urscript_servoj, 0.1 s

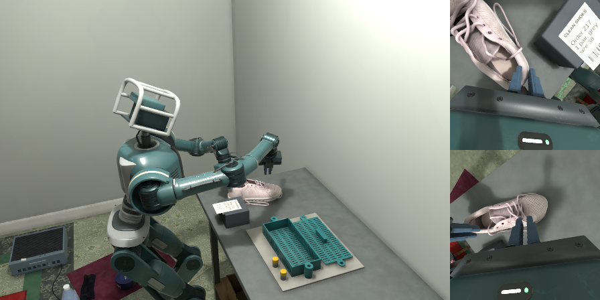R joints 98 -1 -94 54 -70 74 -32, 552 101 154, 2 35 -94, 100 -9 -1, 9. L joints 48 42 -46 130 -113 97 15, 383 113 89, 20 -30 -93, -82 -58 1, 14. Torso joints 305. Base. Camera 205 -1525 1133, 8 88 -46, 99 -11 -4
servoj([1.7056, -0.0150, -1.6417, 0.9390, -1.2234, 1.2907, -0.5510]) # right
rq_move(233) # right
servoj([0.8312, 0.7252, -0.8011, 2.2616, -1.9712, 1.6981, 0.2652]) # left
rq_move(222) # left
set_torso([0.305])
set_base([0.000, 0.000, 0.0000])

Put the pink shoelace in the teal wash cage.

servoj([1.6931, -0.0865, -1.6536, 0.8755, -1.2014, 1.3491, -0.5217]) # right
servoj([0.8129, 0.7390, -0.8039, 2.3266, -1.9732, 1.7092, 0.3079]) # left
rq_move(234) # left
